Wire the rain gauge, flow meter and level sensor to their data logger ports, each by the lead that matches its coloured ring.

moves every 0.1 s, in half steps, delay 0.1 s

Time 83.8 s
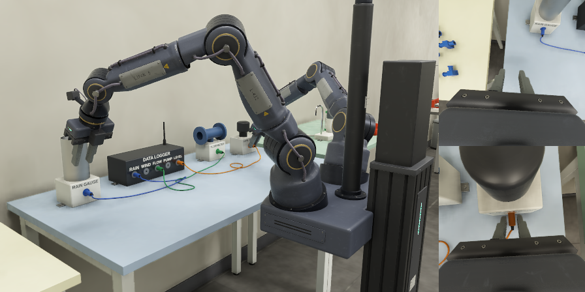C513 R541614739466588532566499575030e602525664 L410572514464588530566501576030e505494487

R503496497
R513482490497500500500
R527462481
R544436467497500500500
R554416454499500502500
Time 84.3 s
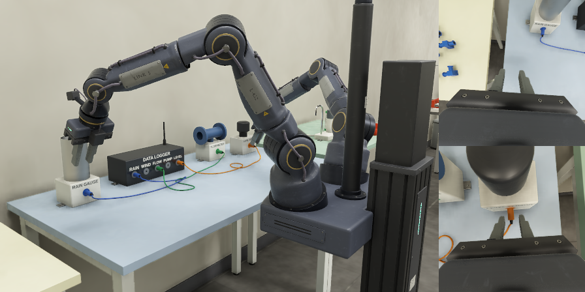C513 R545610736466589531566500575030e605522663 L410572514464588530566501576030e505494487

R565410442
R573416436
R574422434
R573428436
R563438444
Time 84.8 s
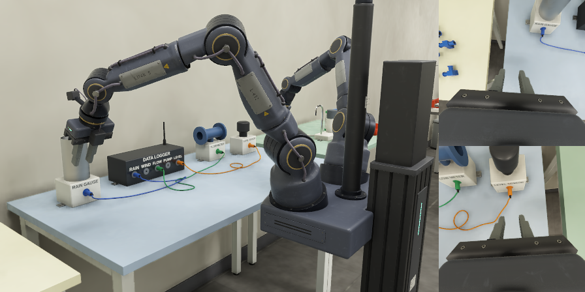C513 R564586720465588531567500575030e623498643 L410572514464588530566501576030e505494487

R549454458
R528474476
hold
R503500497
hold
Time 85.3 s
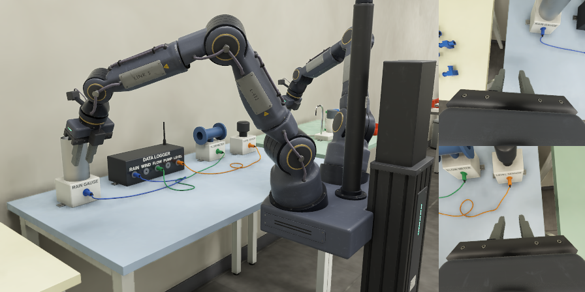C513 R570580714465589530566500575030e627493636 L410572514464588530566501576030e505494487

hold
hold
hold
hold
hold
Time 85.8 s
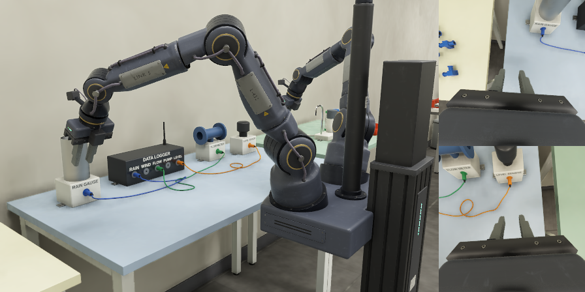C513 R571580714465589530566501575030e627493636 L410572514464588530566501576030e505494487

hold
hold
hold
hold
hold
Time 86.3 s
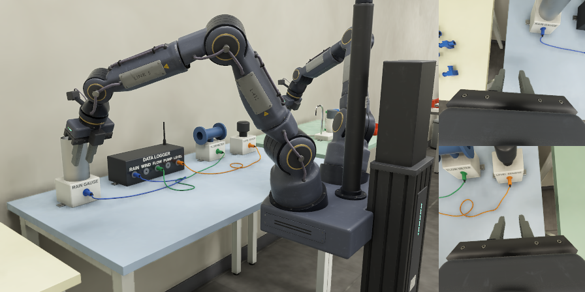C513 R571580714465589530566501575030e627493636 L410572514464588530566501576030e505494487

done
